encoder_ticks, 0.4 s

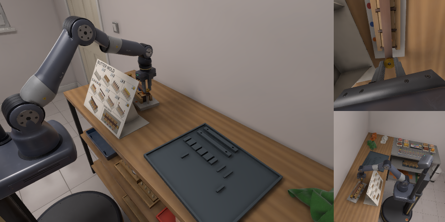R joints -3 54 56 0 70 91, 642 33 122, 0 0 -100, 100 4 0, 27. Torso joints 575. Base. Camera 70 -781 649, 55 61 -57, 74 -67 0
2011,2660,2688,2048,2843,3086,27,575,0,0,2048

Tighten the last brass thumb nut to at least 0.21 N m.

2011,2655,2694,2044,2838,3674,19,575,0,0,2048
